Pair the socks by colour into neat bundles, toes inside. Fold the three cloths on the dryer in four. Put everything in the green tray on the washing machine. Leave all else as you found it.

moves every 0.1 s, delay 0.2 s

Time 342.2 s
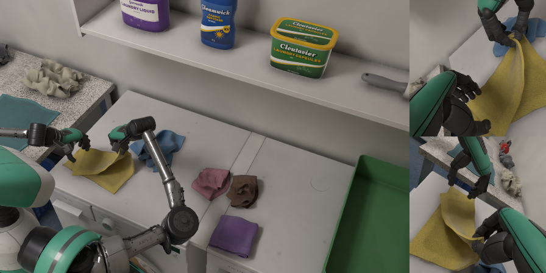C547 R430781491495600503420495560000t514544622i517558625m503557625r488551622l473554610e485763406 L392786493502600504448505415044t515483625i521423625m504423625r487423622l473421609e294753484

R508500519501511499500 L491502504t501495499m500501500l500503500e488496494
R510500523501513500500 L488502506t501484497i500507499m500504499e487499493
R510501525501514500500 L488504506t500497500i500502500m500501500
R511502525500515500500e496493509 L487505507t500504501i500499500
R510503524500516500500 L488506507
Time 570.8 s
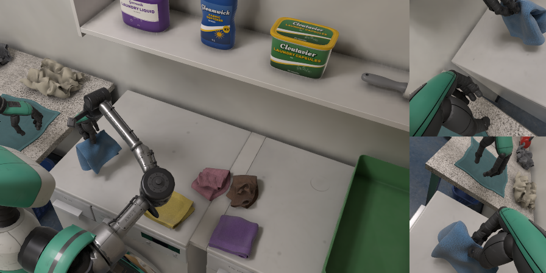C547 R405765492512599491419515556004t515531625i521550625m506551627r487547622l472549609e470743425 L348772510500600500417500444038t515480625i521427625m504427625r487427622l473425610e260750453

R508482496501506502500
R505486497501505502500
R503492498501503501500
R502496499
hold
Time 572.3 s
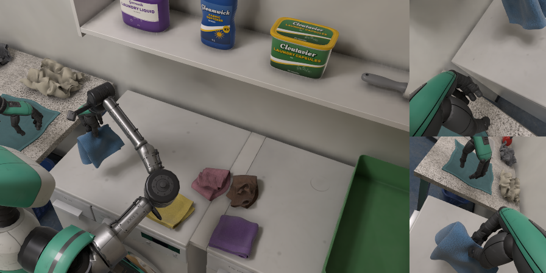C547 R409755490508599493425511565004t514531625i521550625m506551627r487547622l472549609e473739420 L348772510500600500417500444038t515480625i521427625m504427625r487427622l473425610e260750453

B498479505
B497471507
B497464508
B497457510
B496451512
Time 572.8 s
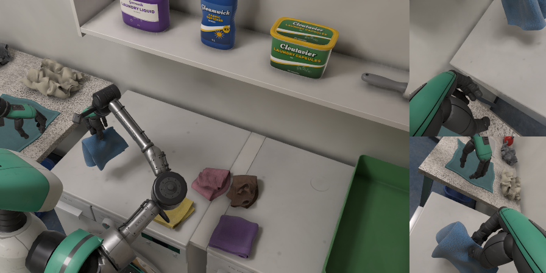C547 R417755485508599493424511564004t514531625i521550625m506551627r487547622l472549609e482739417 L354772504500600500418500443038t515480625i521427625m504427625r487427622l473425610e268750445

B496445513
B495440514
B495435515
B495432516
B495430516
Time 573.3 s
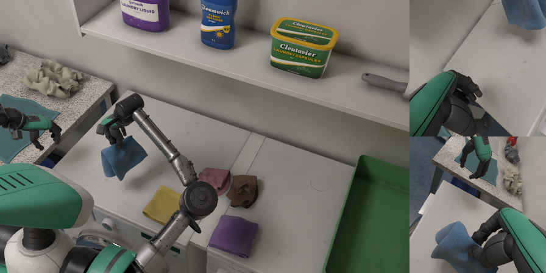C547 R436755473508599493421511561004t515531625i521550625m506551627r487547622l472549609e505739408 L373772489500600500421500439038t515480625i521427625m504427625r487427622l473425610e290750427

B495429517
B495429517
B495430517
B495432516
B495434515
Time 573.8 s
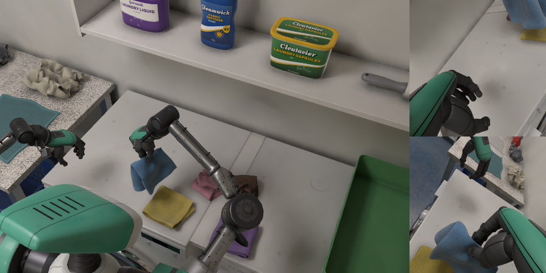C547 R462755460509599494418511556004t515531625i521550625m506551627r487547622l472549609e534739399 L398772472500600500424500434038t515480625i521427625m504427625r487427622l473425610e318750405

B495437514
B495442514
B496448513
B496454511
B497461509
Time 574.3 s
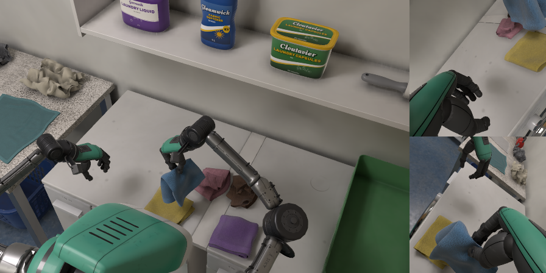C547 R483755450509599494415510552004t515531625i521550626m506551627r487547622l472549609e555739393 L418772459500600500428500431038t515480625i521427625m504427625r487427622l473425610e339750390

B497468507
B498476506
B499484504
B500492502
hold
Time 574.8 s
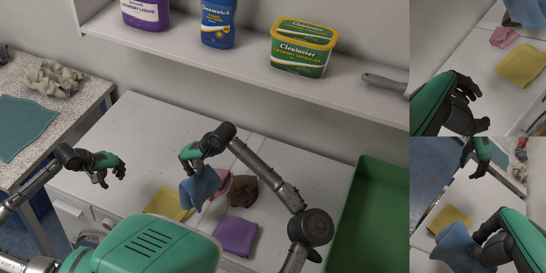C547 R496755444509599495414510549004t515531625i521550626m506551627r487547622l472549609e572739389 L431772452500600500430500429038t515480625i521427625m504427625r487427622l473425610e356750379

hold
hold
R500499499
hold
hold
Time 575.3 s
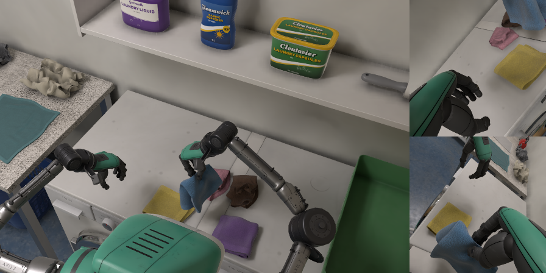C547 R495755445509599494414511549004t515531625i521550626m506551627r487547622l472549609e572739389 L431772452500600500430500429038t515480625i521427625m504427625r487427622l473425610e357750379

hold
hold
hold
hold
hold
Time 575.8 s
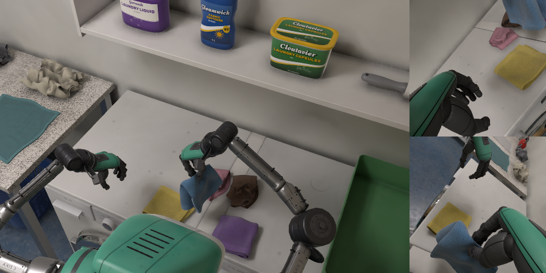C547 R496755445509599495414511549004t515531625i521550626m506551627r487547622l472549609e572739389 L431772452500600500430500429038t515480625i521427625m504427625r487427622l473425610e357750379

hold
hold
hold
R506498498500502500500
R513496495500504501500 L499499500
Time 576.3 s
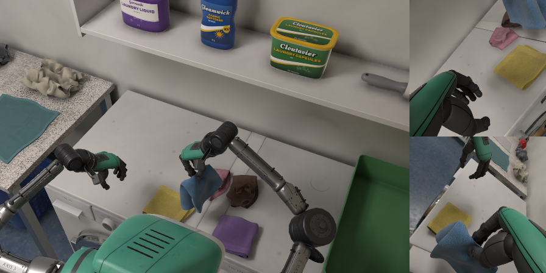C547 R496755445509599495414511549004t515531625i521550626m506551627r487547622l472549609e572739389 L431772452500600500430500429038t515480625i521427625m504427625r487427622l473425610e357750379

R522493492501508501500 L497499500
R529492489501510501500 L496499500
R536490487501512501500 L496499501
R540489485501514502500 L496498501
R543489485501515502500e529498469 L495498501
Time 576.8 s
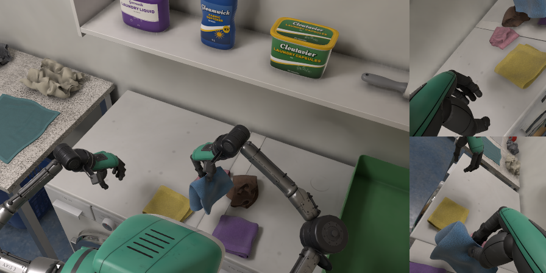C547 R505753441507600495420509559004t515531625i521550626m506551627r487547622l472549609e579739384 L430772452500600500430500429038t515480625i521427625m504427625r487427622l473425610e356750378

R543490485501515501500 L494499501500499500500
R543490485501515501500 L494499501
R543492486501515501500 L494499501
R544492487501515501500 L494498501
R543493487501515500500t507543479 L494498501
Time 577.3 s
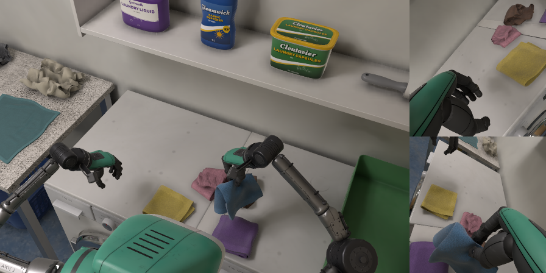C547 R526748434503600496438505578004t514532625i521550626m506551627r487548622l472549609e593739369 L427771453500600500430500428038t515480625i521427625m504427625r487427622l473425610e356749377

R543493486501515500500 L494499501
R543494486501515500500e513500468 L494499501
R544495487500515500500 L494499501
R544495488501515500500 L494499501
R544495488501516500500 L493499502
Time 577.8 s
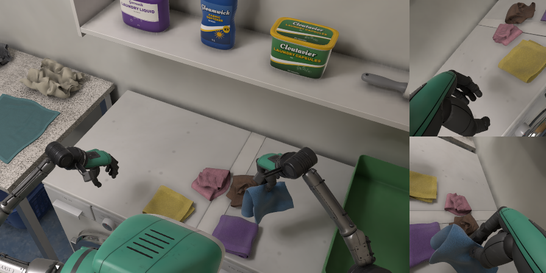C547 R548745428501600497460503592004t513532625i521550625m506552627r487548622l472549609e601741353 L424771454500600500430500428038t515480625i521427625m504427625r487427622l473425610e356749375

R544496488501516500500 L493499502
R544495489501516500500 L493498502
R544496489501516500500 L493498501
R545497489500516500500 L493499501
R545497490500515500500 L493499501
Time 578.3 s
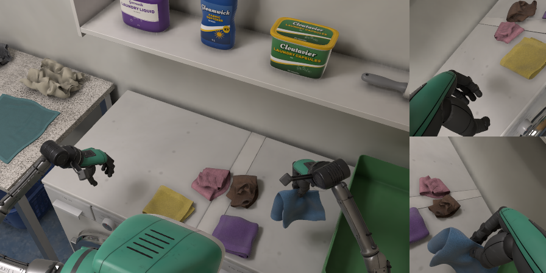C547 R570742422500600499487501599003t511532625i521550625m506552627r487548623l472549609e605743339 L421770454500600500430500428038t515480625i521427625m504427625r487427622l473425610e355749374

R545497490501514500500 L494499502
R544498489501514500500 L494499502
R544499489500514499500 L493499501
R544500489499513499500 L493499501
R544500489500513500500 L493499501
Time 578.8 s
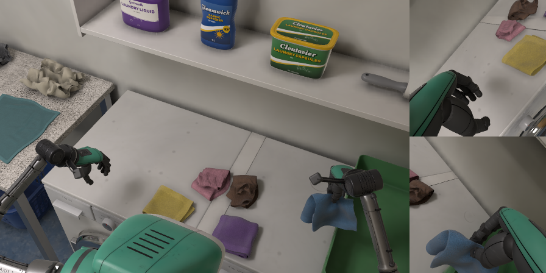C547 R593741417499600500512500599003t510532624i521549625m506552627r487549623l472549609e606745329 L418770455500600500430500428038t515480625i521427625m504427625r487427622l473425610e355749373

R544501488500512500500i497477488 L494499501
R544501488500512500500 L494498501
R543501489500511499500 L494499501
R540501490500510499500t510543479 L494499501
R534501491500508499500 L495500501
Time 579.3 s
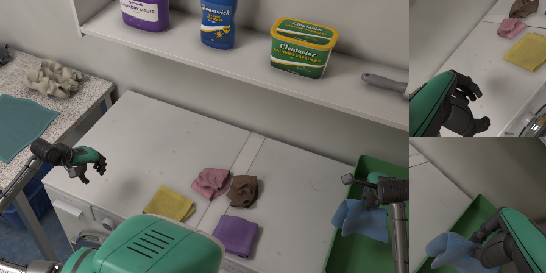C547 R615742411499600500533500594003t510532624i521549625m506552627r486550623l472549609e606746323 L414770456500600500430500428038t515480625i521427625m504427625r487427622l473425610e355749372

R526501493500507500500 L496499501
R518501496500505500500
R510500498m499484491
L499500500
hold
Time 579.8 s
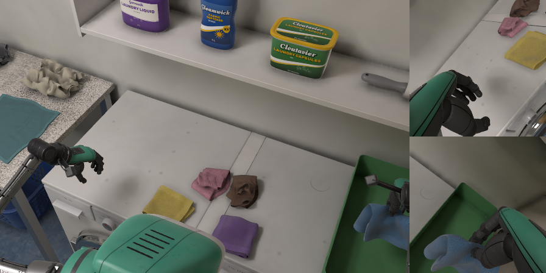C547 R630743408499600500544500590003t509532624i521549625m505552627r486550623l472549609e606747322 L412769456500600500430500428038t515480625i521427625m504427625r487427622l473425610e355749371

hold
hold
hold
hold
hold
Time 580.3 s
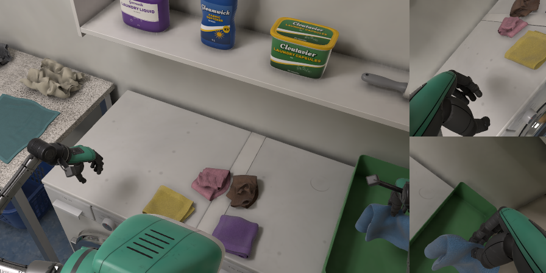C547 R630742408500600500544500590003t508532624i521549625m503552627r486550623l472549609e606747322 L412770456500600500430500428038t515480625i521427625m504427625r487427622l473425610e355749371

hold
hold
hold
hold
hold
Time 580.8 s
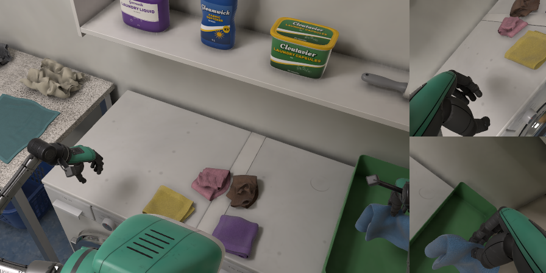C547 R630742408500600500544500590003t508532624i521549625m503552627r486550623l472549609e606747322 L412770456500600500430500428038t515480625i521427625m504427625r487427622l473425610e355749371

hold
hold
hold
hold
hold
hold
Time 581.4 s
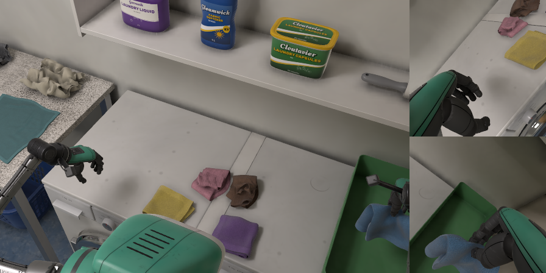C547 R630742408500600500544500590003t508532624i521549625m503552627r486550623l472549609e606747322 L412770456500600500430500428038t515480625i521427625m504427625r487427622l473425610e355749371

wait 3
R500503500
R500506500499500500500
R500511500
R500513501498500501500
R501517502497501502500
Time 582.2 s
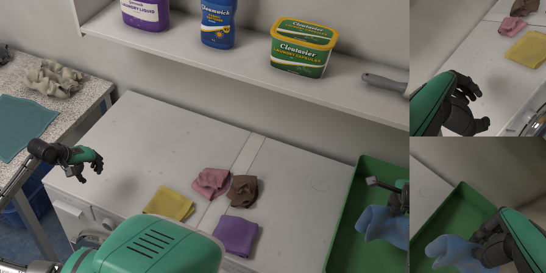C547 R630744408500600499544501590003t508532624i521549625m503552627r486550623l472549609e606747322 L412770456500600500430500428038t515480625i521427625m504427625r487427622l473425610e355749371

R501519503497501502500
R502521503497500501500
R502520503497500501500
R502520503497500501500
R501520503497500502500
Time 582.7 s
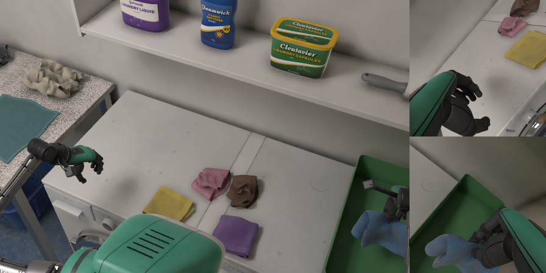C547 R630754409497600494544506590003t508532624i521549625m503552627r486550623l472549609e606748320 L412770456500600500430500428038t515480625i521427625m504427625r487427622l473425610e355749371

R502521504496500502500
R502521504496500502500
R502522505496500502500
R503521506496500502500
R503520507496500502500
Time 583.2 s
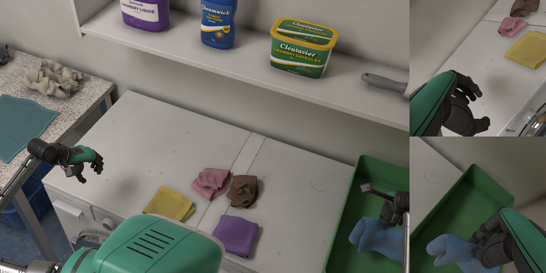C547 R631764411494599488544513589003t508532624i521549625m503552627r486550623l472549609e606749321 L412770456500600500430500428038t515480625i521427625m504427625r487427622l473425610e355749371

R504519507496500501500
R504516508497501501500
R505512511497501501500e501499512
R507509514497500501500e501497517
R508507517498500501500m502485492
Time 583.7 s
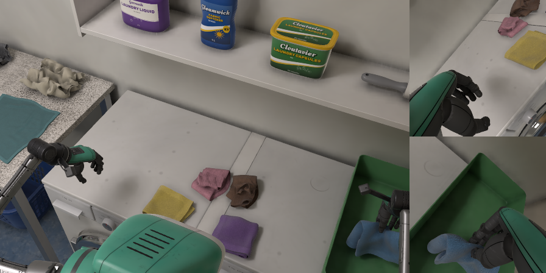C547 R633774414491598482544520588003t508532624i521548625m503551627r486550623l472549609e607750325 L412770456500600500430500428038t515480625i521427625m504427625r487427622l473425610e355749371

R509508519498500501500
R509507519
R509509517
R509509516
R508510516
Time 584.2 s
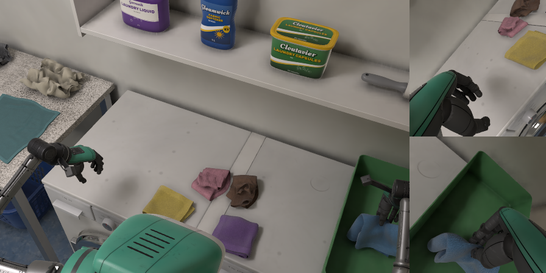C547 R637778423489597478543524587003t508532624i521548625m503551627r486549623l472549609e606750335 L412770456500600500430500428038t515480625i521427625m504427625r487427622l473425610e355749371

R508510516
R507512515
R507512514
R507513514
R507514513
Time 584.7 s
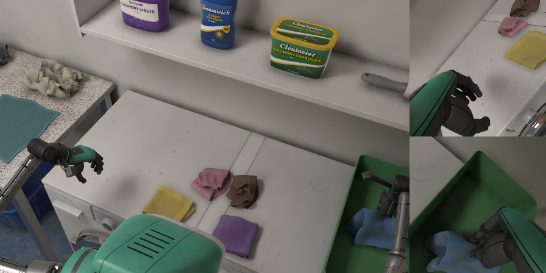C547 R641784431489597478543524587003t508532624i521548625m503551627r486549623l472549609e605750344 L412770456500600500430500428038t515480625i521427625m504427625r487427622l473425610e355749372

R506515513
R506515512
R506515512
R506515512
R505514511
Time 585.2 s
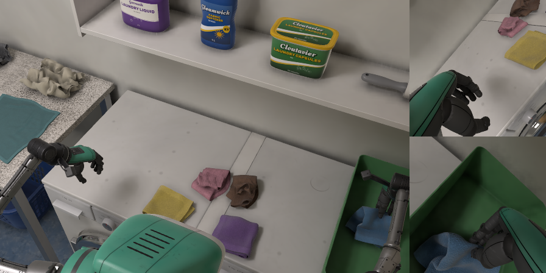C547 R645792438489597478543524587003t508532624i521548625m503551627r486549623l472549609e602752354 L412770456500600500430500428038t515480625i521427625m504427625r487427622l473425610e355749372

R504513509
R503510507
R502506505
R502503502
hold
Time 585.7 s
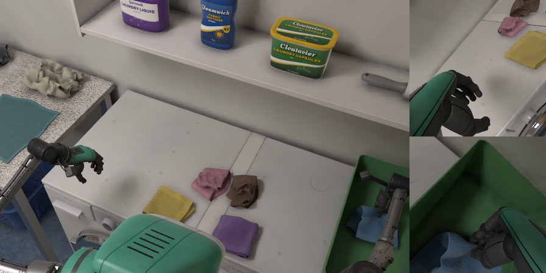C547 R647798443489597478543524587003t508532624i521548625m503551627r486549623l472549609e599754360 L412770456500600500430500428038t515480625i521427625m504427625r487427622l473425610e355749372

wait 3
Rt517543479i497480489
Rt519543479
hold
hold
Rt518542479
hold
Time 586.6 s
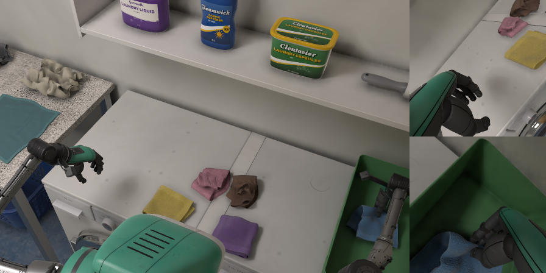C547 R647798443490597478543524587003t510532625i522549625m503551627r487548623l472549609e599754360 L412770456500600500430500428038t515480625i521427625m504427625r487427622l473425610e355749372

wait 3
R501500502t506506499i499505499m501507498r501509500l500510500
R502500503t507500499i499517499m502513497r501515499l500514500
R503500506501500500500t507493499i498524497m503516496r502523497l499519501
R504499509502500499500t506487499i497525496m503521497r501518499l500517500
R505498511504500498500t502487500i499514500m500512501r500510500
R506497512505500498500t498494500i501501502m499503502l501506499
R506495510506500497500t497499501i501494503m499497502
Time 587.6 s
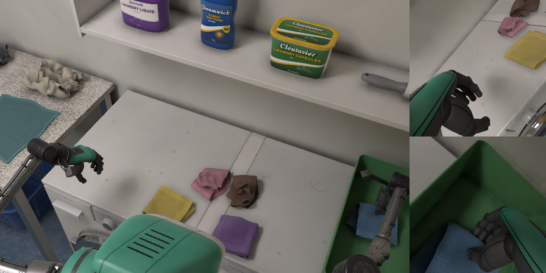C547 R649798446490598480543522587036t518524624i519577622m506574623r488572621l472571610e597753365 L412770456500600500430500428038t515480625i521427625m504427625r487427622l473425610e355749372

R504492509506500497500i501494502m499497501l500501500
R503488504505500497500
R501485500505500497500
R500484498505500498500
R499485497504500498500e508496484
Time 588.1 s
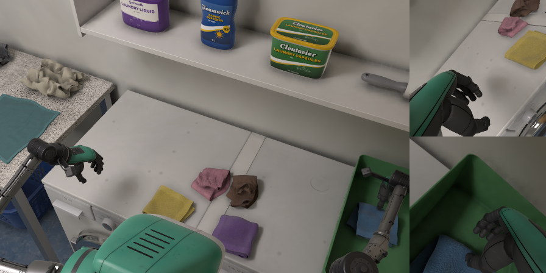C547 R651795450494599489544513589037t515521625i521573626m504573625r488573621l473575609e597753365 L412770456500600500430500428038t515480625i521427625m504427625r487427622l473425610e355749372

R497487496503500499500
R496490494502501499500
R495492491502500499500
R494492489502500499500
R493493486502500499500
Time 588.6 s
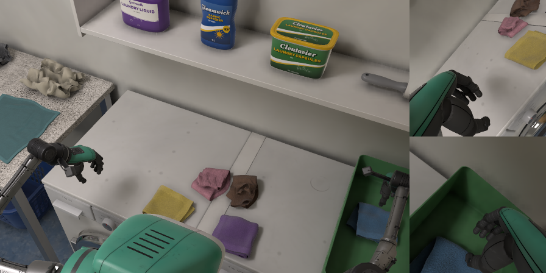C547 R650788449498600495545505589036t515521625i521572626m504573625r488573621l473575609e602752355 L412770456500600500430500428038t515480625i521427625m504427625r487427622l473425610e355749371

R492494485502500499500
R492495484502500499500
R492496484502500500500
R492497485502500500500
R493498486502500499500
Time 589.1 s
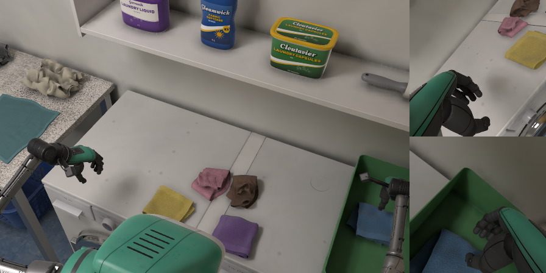C547 R646785442500600499545501590036t515521625i521572626m504573625r488573621l473575609e605753342 L412770456500600500430500428038t515480625i521427625m504427625r487427622l473425610e355749371

R493499487502500499500
R493499487502500499500
R493499487502500500500
R493499486502500499500
R493499486502500499500
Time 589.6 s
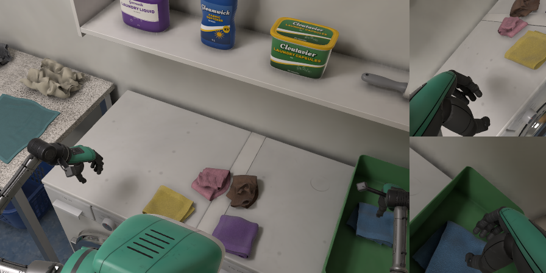C547 R643785435501600502545497589036t515521625i521572626m504573625r488573621l473575609e607753333 L412770456500600500430500428038t515480625i521427625m504427625r487427622l473425610e355749372

R493499487502500499500
R493499487502500500500
R493500486502499499500
R493500486502500499500
R493500486502500499500
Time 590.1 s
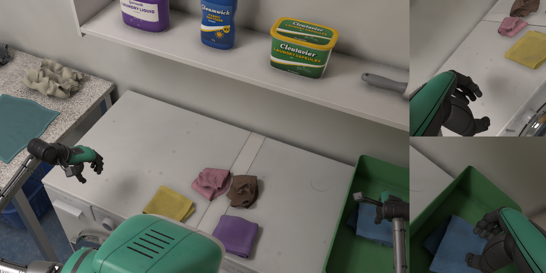C547 R639784429503600506545493589036t515521625i521572626m504573625r488573621l473575609e607752323 L412770456500600500430500428038t515480625i521427625m504427625r487427622l473425610e355749371

R493499486503500499500
R493499486
R493500487502500499500
R494500489
R496500491501500500500
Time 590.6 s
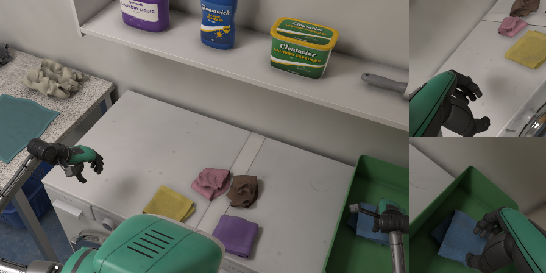C547 R636784422505599510544488589036t515521625i521572626m504573625r488573621l473575609e605751313 L412770456500600500430500428038t515480625i521427625m504427625r487427622l473425610e355749372

R497499494501500500500
hold
R499500499
hold
hold
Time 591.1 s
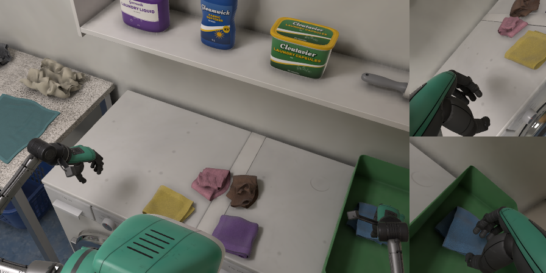C547 R634784418506599512544486589036t515521625i521572626m504573625r488573621l473575609e604750308 L412770456500600500430500428038t515480625i521427625m504427625r487427622l473425610e355749371

hold
R500500500501499500500t500505500i500496500m500495500r500496500l500496500
R499502500502498499500t500510498i500494499m500498500r500495500l500495500
R498505500502497499500t500502500i500497500m500498500r500499500l500499500
R498506500502497498500t500506499i500496499m500498500r500498500l500499500
R498506500502497499500t501515496i500491498m500495499l500499500
R498505500503497499500t500499500i500501500m500499500
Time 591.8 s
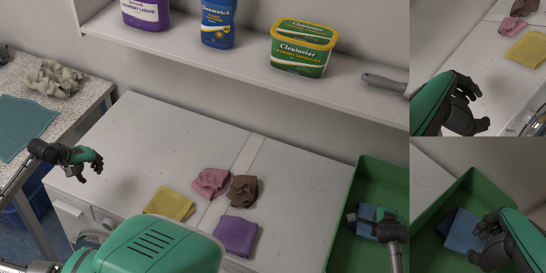C547 R633785418506599514542484589026t515527624i521568625m504570625r488570621l473571609e603750306 L412770456500600500430500428038t515480625i521427625m504427625r487427622l473425610e355749371

R498505500503497499500i500504501
R498506500502497499500
R498506501502497499500e499503496
R498505501503497499500e499504497
R498505500503497499500
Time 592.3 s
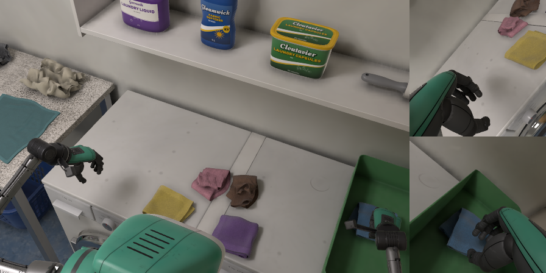C547 R632788418507598519537480591025t515527624i521568625m504568625r488568621l473571609e603749304 L412770456500600500430500428038t515480625i521427625m504427625r487427622l473425610e355749371

R498506500502497499500 L500499500
R498506500502497499500
R498506500502498499500
R499506500502498499500
R499505501502497499500
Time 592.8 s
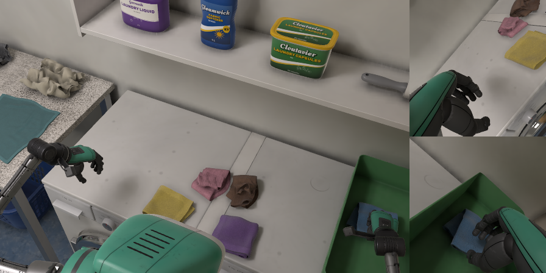C547 R631791419508597523532475592026t515526624i521568625m504568625r488568621l473571609e602750303 L412769456500600500430500428038t515480625i521427625m504427625r487427622l473425610e355749372

R499505501502497499500
R498506500502498500500
R498506500502498500500
R499506500502497499500
R499505501502497499500
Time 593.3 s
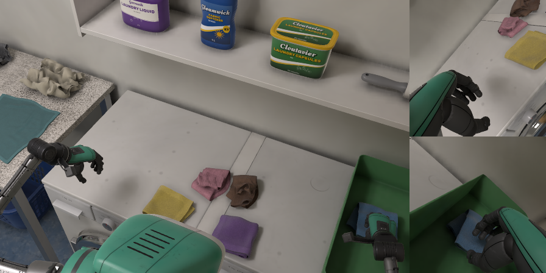C547 R631794419508596527528472592026t515526624i521568625m504568625r488568621l473571609e602750302 L412770456500600500430500428038t515480625i521427625m504427625r487427622l473425610e355749372

R499506501502498500500
R499506501502498500500
R499506500502498500500
R499506500502498499500
R499506500501498499500
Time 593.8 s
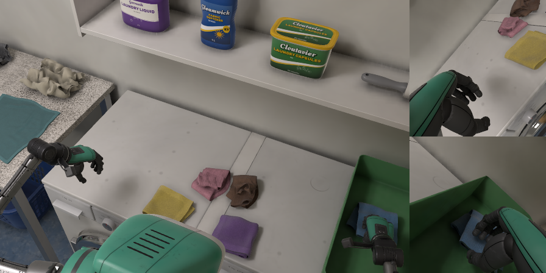C547 R630797420508595531523468592026t515526624i521568625m504568625r488568621l473571609e601750301 L412770456500600500430500428038t515480625i521427625m504427625r487427622l473425610e355749372

R499506501501498499500
R500504501501498500500
R500502500501499500500
R500500500
hold
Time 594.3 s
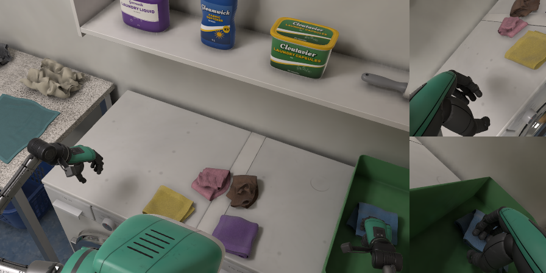C547 R630800420508594533520466592026t515526624i521568625m504568625r488568621l473571609e601750301 L412770456500600500430500428038t515480625i521427625m504427625r487427622l473425610e355749372

hold
R500500500
R500502500
R500503500
R500504500
R500504500
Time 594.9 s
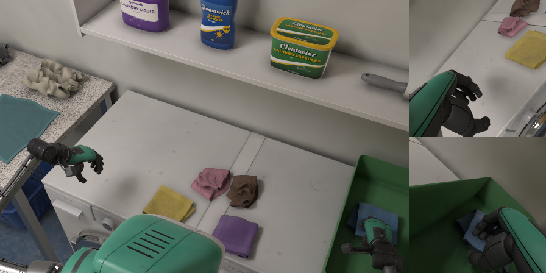C547 R630801420507594534520465592026t515526624i521568625m504568625r488568621l473571609e601750301 L412770456500600500430500428038t515480625i521427625m504427625r487427622l473425610e355749372

R500504500
R500504500
R500500500
hold
hold
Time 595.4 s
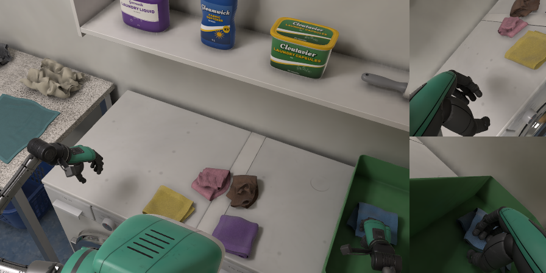C547 R630802420508594534520465592026t515527624i521568625m504568625r488568621l473571609e602750301 L412769456500600500430500428038t515480625i521427625m504427625r487427622l473425610e355749372

Rm500499500
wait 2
R500499501t500501500i500498500m500498500r500499500l500498500
R501498503t500504500i500495500m500495500r500496500l500495500
R501498505i500495500m500495500
R501498505t500504500i500494500m500495500r500496500l500495500
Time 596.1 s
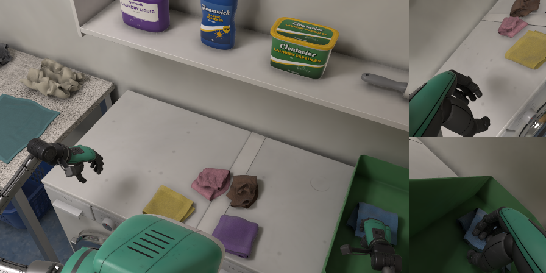C547 R630802421508594534520465592026t515526624i521567625m504568625r488568621l473570609e602750302 L412770456500600500430500428038t515480625i521427625m504427625r487427622l473425610e355749372

Rt500503500i500494500m500495500r500496500l500495500
R501499502t500503500i500494500m500495500r500496500l500495500
Rt500503500i500494500m500495500r500496500l500495500
Rt500504501i500494500m500494500r500496500l500494500
Rt500504500i500493499m500494499r500496500l500494500
